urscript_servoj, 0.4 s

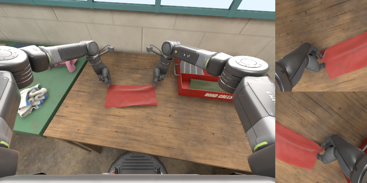R joints 83 20 -96 55 -77 77 -138, 521 -97 838, -71 26 -66, 68 0 -73, 11, tips 15 28 124, 15 65 125, 7 44 74, -10 40 66, -21 39 59. L joints 91 28 -113 59 117 -71 35, 517 171 839, -70 -27 -66, -68 -1 73, 12, tips 15 -28 124, 15 -66 125, 7 -44 74, -10 -40 66, -22 -39 59. Torso joints 289. Base. Head 0 52. Camera 89 1 1369, 58 0 -82, 0 -100 0
servoj([1.4414, 0.3523, -1.6837, 0.9609, -1.3409, 1.3474, -2.4091]) # right
rq_move(225) # right
set_thumb([0.015, 0.028, 0.124]) # right
set_index([0.015, 0.065, 0.125]) # right
set_middle([0.007, 0.044, 0.074]) # right
set_ring([-0.010, 0.040, 0.066]) # right
set_little([-0.021, 0.039, 0.059]) # right
servoj([1.5807, 0.4829, -1.9787, 1.0291, 2.0460, -1.2315, 0.6041]) # left
rq_move(223) # left
set_thumb([0.015, -0.028, 0.124]) # left
set_index([0.015, -0.066, 0.125]) # left
set_middle([0.007, -0.044, 0.074]) # left
set_ring([-0.010, -0.040, 0.066]) # left
set_little([-0.022, -0.039, 0.059]) # left
set_torso([0.289])
set_base([0.000, 0.000, 0.0000])
set_head([0.0012, 0.9082])

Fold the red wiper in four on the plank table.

servoj([1.4617, 0.2848, -1.6654, 0.8141, -1.3222, 1.4016, -2.4822]) # right
rq_move(216) # right
set_thumb([0.015, 0.026, 0.124]) # right
set_index([0.015, 0.067, 0.125]) # right
set_middle([0.006, 0.044, 0.074]) # right
servoj([1.5824, 0.4296, -1.9489, 0.9016, 2.0633, -1.3016, 0.5486]) # left
rq_move(218) # left
set_thumb([0.015, -0.026, 0.124]) # left
set_index([0.015, -0.067, 0.125]) # left
set_little([-0.021, -0.039, 0.058]) # left
